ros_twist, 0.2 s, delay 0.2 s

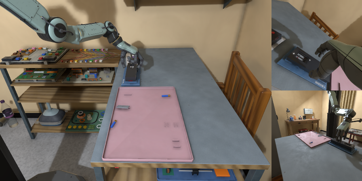R 629 409 880, 2 0 -100, 97 -26 2, 73, tips 20 10 149, 31 102 150, 8 102 150, -13 48 79. Camera 433 -659 1359, 17 84 -52, 98 -22 -3

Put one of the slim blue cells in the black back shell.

twist: {linear: {x: 0.000, y: 0.001, z: 0.003}, angular: {x: 0.00, y: 0.00, z: 0.00}}
gripper: {position: 0.072}
thumb: {thumb_x: 0.000, thumb_y: 0.000, thumb_z: 0.000}
index: {index_x: 0.000, index_y: 0.000, index_z: 0.000}
middle: {middle_x: 0.000, middle_y: 0.000, middle_z: 0.000}
ring: {ring_x: 0.000, ring_y: 0.000, ring_z: 0.000}
